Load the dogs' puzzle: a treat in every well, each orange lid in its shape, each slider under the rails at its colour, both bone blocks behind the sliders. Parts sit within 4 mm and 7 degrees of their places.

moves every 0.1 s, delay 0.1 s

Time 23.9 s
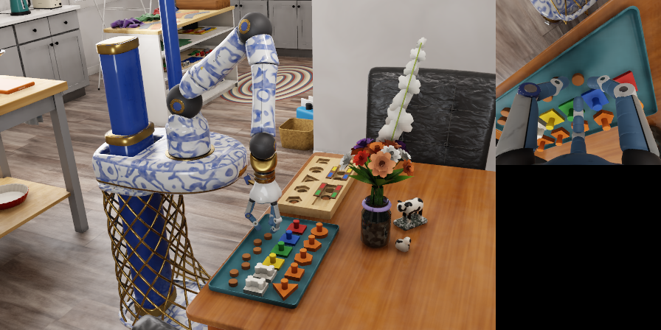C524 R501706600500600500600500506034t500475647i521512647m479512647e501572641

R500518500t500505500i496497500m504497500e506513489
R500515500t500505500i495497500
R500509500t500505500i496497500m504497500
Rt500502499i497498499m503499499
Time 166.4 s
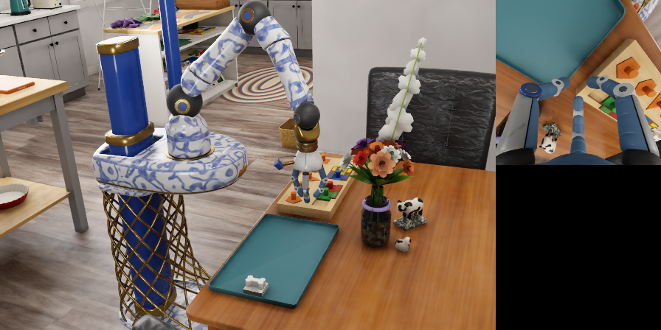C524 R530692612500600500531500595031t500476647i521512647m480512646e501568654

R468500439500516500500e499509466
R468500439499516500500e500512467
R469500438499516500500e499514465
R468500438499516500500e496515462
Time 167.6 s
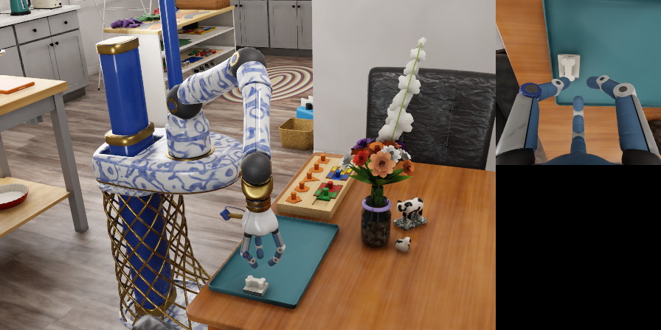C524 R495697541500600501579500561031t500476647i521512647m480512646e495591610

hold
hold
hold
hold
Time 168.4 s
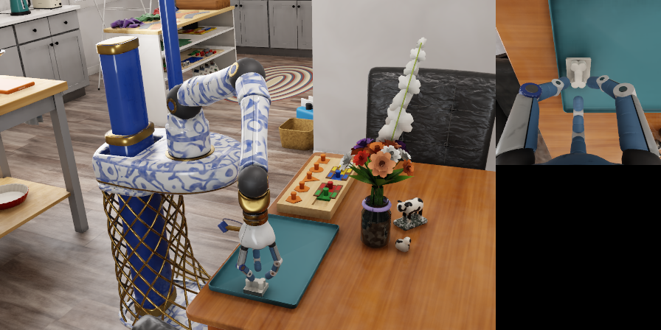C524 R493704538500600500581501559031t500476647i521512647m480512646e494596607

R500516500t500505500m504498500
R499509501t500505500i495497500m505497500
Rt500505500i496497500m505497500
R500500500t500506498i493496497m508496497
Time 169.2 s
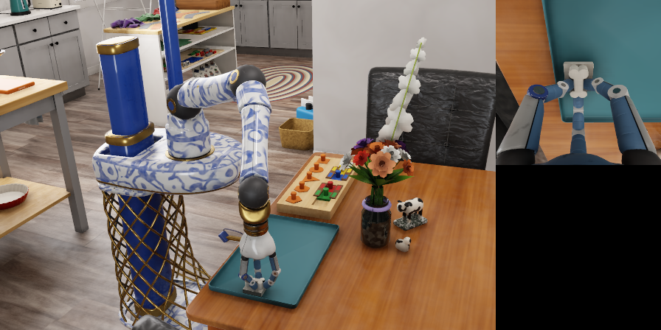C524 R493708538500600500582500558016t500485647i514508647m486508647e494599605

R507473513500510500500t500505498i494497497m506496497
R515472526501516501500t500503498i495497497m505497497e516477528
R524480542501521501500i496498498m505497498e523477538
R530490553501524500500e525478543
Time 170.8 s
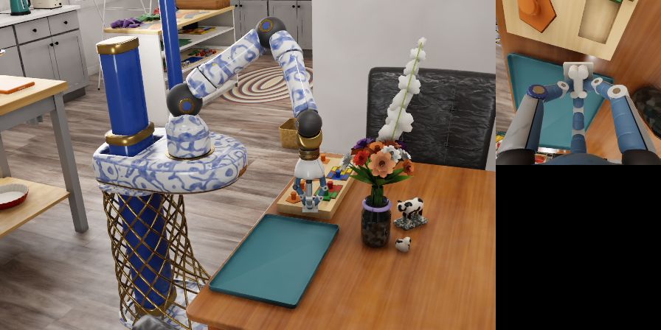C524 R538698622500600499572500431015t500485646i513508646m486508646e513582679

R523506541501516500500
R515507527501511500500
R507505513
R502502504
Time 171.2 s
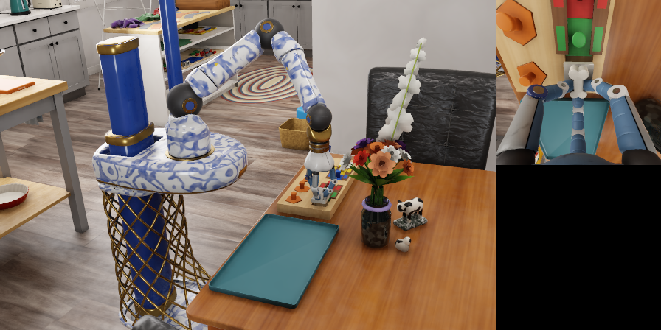C524 R545700635500600500559500419015t500485646i513508646m486507646e512585689

hold
hold
R500502500i493496496m508495496
R500505500500499500500
R500507500
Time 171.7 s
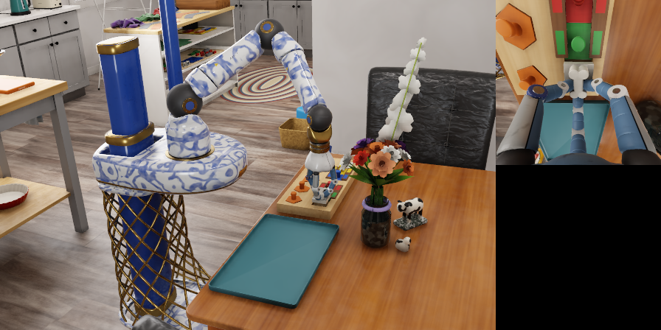C524 R545701635500600500559500419015t500485646i513508646m486508646e513586688

R500508500
R500508499
R500507499t500505498i494496498m507496497
R500504500t500502499i498499499m502499499
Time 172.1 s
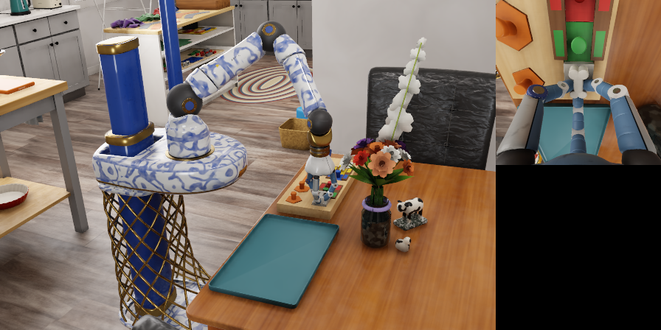C524 R545704635500600500560500420015t500485646i513508646m486508646e514587688

Rt500499500i501500500m499500500
Rt500499500i501501500m499501500
R500500500t500498500i502501500m498501500
Rt500497500i502501500m498501500
Rt500494500i505503500m495503500
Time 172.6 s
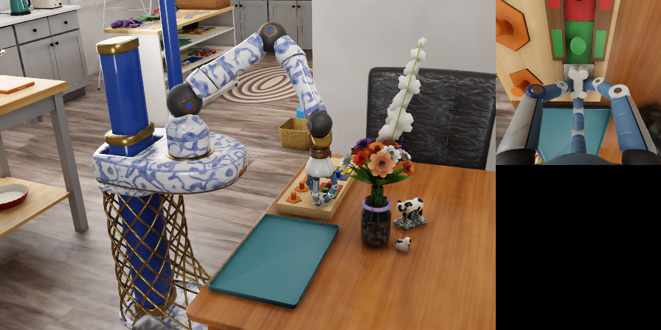C524 R545705635500600500560500420020t500482646i515509646m484509647e514588687

Rt500494500i505503500
hold
hold
R500489500500498500500
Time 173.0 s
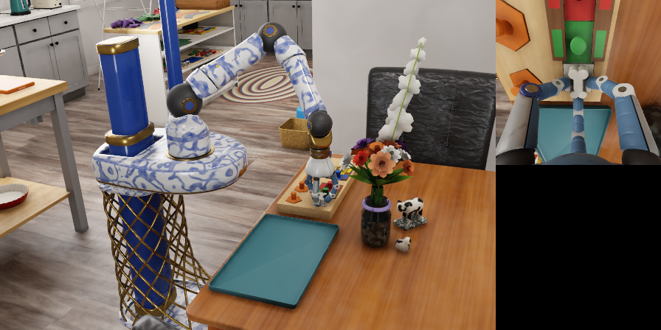C524 R545705635500600500560500420031t500476646i520512646m480511647e514588687

R499476499500495500500t500497500i503502500m497502500
R494459493500489500500t500492500i507504500m493504500e483475502
R487450485500483500500t500487500i512507500m488507500e478468497
R476451473500478500500t500483500i515509500m485509500e476465486
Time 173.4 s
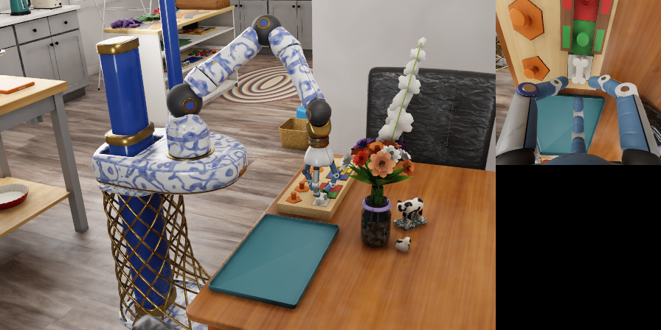C524 R542690632500600500571500430044t500469647i526515646m474515647e507578687

R467460463500475500500t500482500i517510500m484510500e478468476
R461469455500473500500t500482500i517510500m483510500
R459477453499474500500t500482500i517510500m483510500
R458483452499475501500t500481500i517510500m483510500
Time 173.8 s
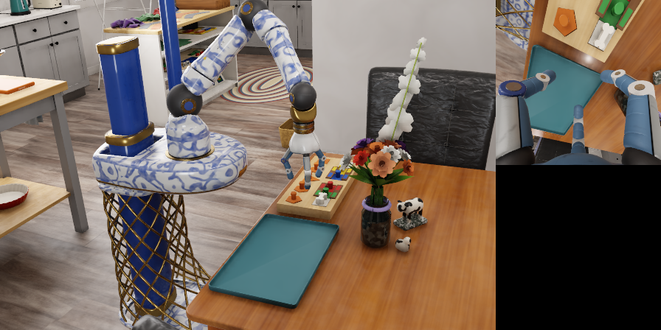C524 R530677617501600500590499456083t500450647i542525647m458525647e501568678

R458488453499477501500t500481500i517509500m483509500e488489465
R467492462500483501500t500481500i516509500m483509500e493494473
R477495474500489501500t500484500i516509499m484509499e496497481
R489498487499495500500t500491500e498499491
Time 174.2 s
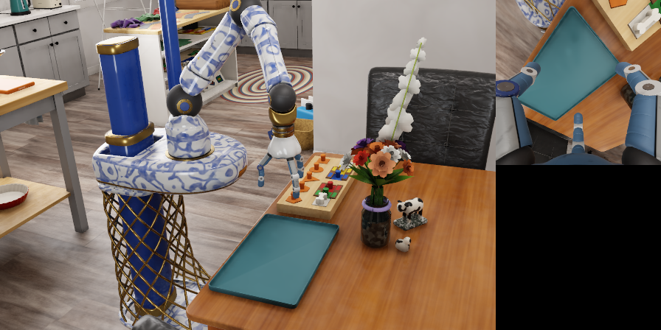C524 R515673600500600501599500483129t500427647i563536647m437536647e495562664

Rt500495500
Rt500496499i502501500
R500500500500500501500t500498500
hold
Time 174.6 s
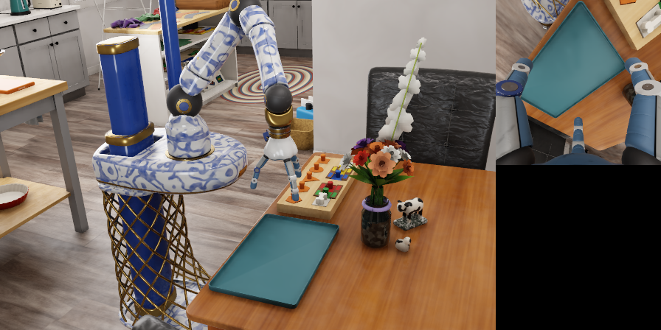C524 R513673598500600500599500486142t500418646i571541646m429541646e495562662

hold
hold
hold
hold
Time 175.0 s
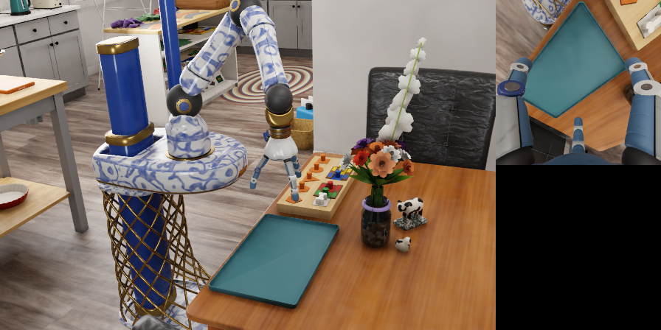C524 R513673598500600500599500486142t500418647i571541646m429541646e495562662

hold
hold
hold
hold
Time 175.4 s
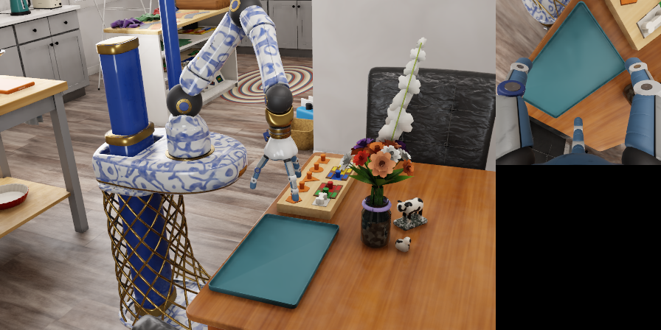C524 R513673598500600500599500486142t500418647i571541646m429541646e495562662

done
